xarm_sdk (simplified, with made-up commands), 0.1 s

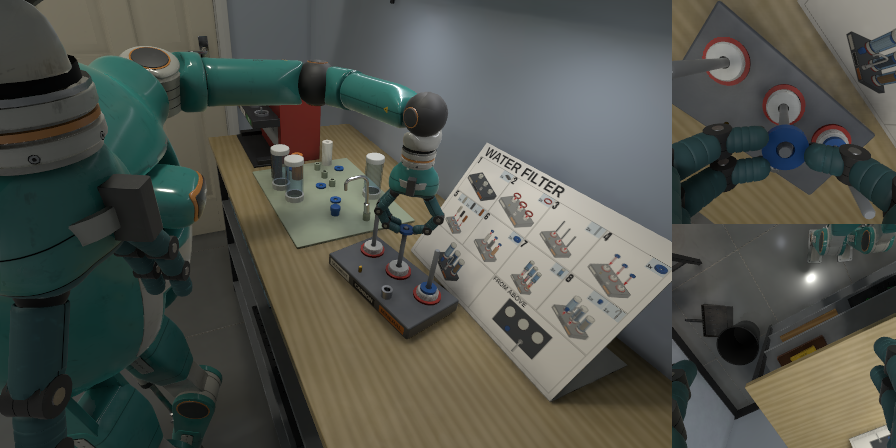R 260 -320 350, 0 0 -100, 0 100 0, 126, tips 0 -75 146, 12 74 147, -12 74 147. L 533 153 140, 0 0 -100, 96 -29 1, 22, tips 0 22 130, 12 -18 131, -12 -16 131. Base. Camera 398 -478 571, -1 83 -56, 100 4 5
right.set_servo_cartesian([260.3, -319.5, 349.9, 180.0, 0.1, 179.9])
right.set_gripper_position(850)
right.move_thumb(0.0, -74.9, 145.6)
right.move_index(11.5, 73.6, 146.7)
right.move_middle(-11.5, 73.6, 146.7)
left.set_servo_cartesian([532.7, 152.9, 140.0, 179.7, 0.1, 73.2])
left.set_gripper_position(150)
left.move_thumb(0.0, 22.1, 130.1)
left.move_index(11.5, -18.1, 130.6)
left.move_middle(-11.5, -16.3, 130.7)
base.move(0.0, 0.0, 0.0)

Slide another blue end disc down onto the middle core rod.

right.set_servo_cartesian([260.3, -319.5, 349.7, 180.0, 0.1, 179.9])
left.set_servo_cartesian([530.7, 152.0, 109.7, 179.1, 0.1, 73.2])
left.set_gripper_position(51)
left.move_thumb(0.0, 16.1, 127.5)
left.move_index(11.5, -13.5, 128.6)
left.move_middle(-11.5, -11.5, 128.6)
